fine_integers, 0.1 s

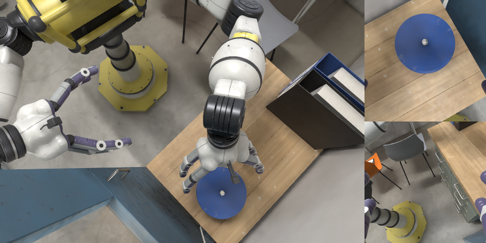R 550 -182 1209, -1 78 -63, 96 -18 -23, 202, tips 29 -117 235, 29 116 235, -29 116 235, -29 -116 235. L 919 13 1073, 40 -15 -90, -36 -93 0, 202, tips 29 129 227, 29 -129 227, -29 -129 228, -29 128 228. Camera 827 -83 1926, -15 10 -98, 58 82 0
54952,-18229,120897,-18725,-13960,-6617,20170,2948,-11660,23465,2948,11637,23472,-2948,11637,23472,-2948,-11637,23472,91912,1314,107345,29396,-5431,6563,20170,2948,12901,22699,2948,-12863,22748,-2948,-12896,22770,-2948,12807,22769

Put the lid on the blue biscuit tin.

done
